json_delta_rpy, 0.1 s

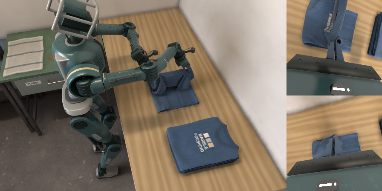R 667 -22 989, 53 -5 -85, -1 -100 6, 5. L 446 -24 990, 50 -3 -86, 1 -100 5, 4. Base. Camera 158 -1109 2114, 12 64 -76, 98 -22 -3

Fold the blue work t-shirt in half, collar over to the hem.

{"right": {"position": {"x": -0.2, "y": -9.0, "z": -10.1}, "rotation": {"roll": 0.5, "pitch": -0.2, "yaw": 0.0}, "grip": 0.00}, "left": {"position": {"x": 0.0, "y": -8.9, "z": -9.7}, "rotation": {"roll": 0.3, "pitch": 0.8, "yaw": 0.1}, "grip": 0.00}}
